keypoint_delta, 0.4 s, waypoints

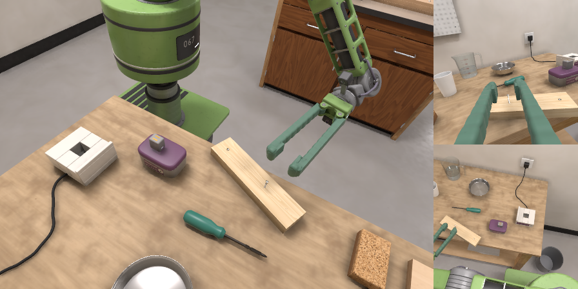R 187 466 358, -71 21 -67, -69 1 73, 40. Camera 1471, 5 76 64, 100 -6 0

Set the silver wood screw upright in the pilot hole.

R528465526497502503503502497
